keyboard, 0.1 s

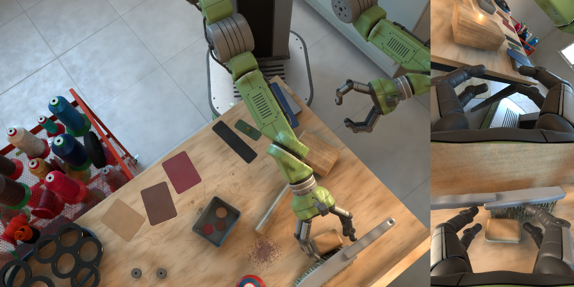R 168 1007 134, 39 53 -75, -89 0 -46, 81, tips 18 -48 146, 18 49 147, -18 49 147, -18 -49 147. L 228 1015 478, -92 32 -23, -38 -56 74, 50, tips 18 33 132, 18 -33 132, -18 -32 132, -18 33 132. Camera 1051, -10 92 37, 99 11 0

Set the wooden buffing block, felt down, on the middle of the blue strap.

R> f1 x17 thumb 0 5 -4 index 0 -5 -5 middle 0 -5 -5 ring 0 5 -5
